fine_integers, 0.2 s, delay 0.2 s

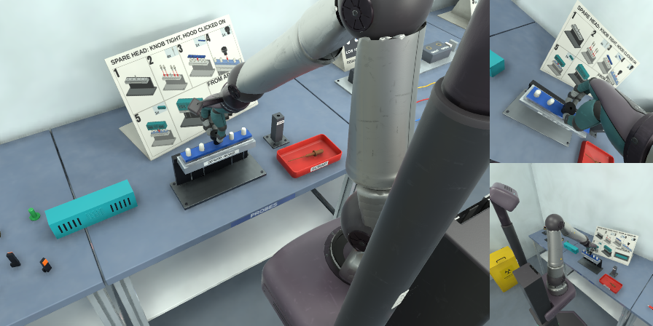R 499 82 1032, 0 1 -100, 100 4 0, 21, tips 14 28 124, 24 63 125, 6 65 125, -10 43 56, -22 42 51. Base. Camera -160 380 1657, 61 -35 -71, -49 -87 1
49914,8245,103249,-21683,-22640,-159,2071,1437,2806,12423,2382,6278,12504,553,6476,12470,-974,4275,5557,-2168,4173,5110,0,0,0

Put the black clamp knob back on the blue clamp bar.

49911,8164,103089,-24853,-19237,-84,608,1602,4370,12020,2331,5653,12298,543,5679,12175,-985,4298,5524,-2124,4147,5154,-2,6,2
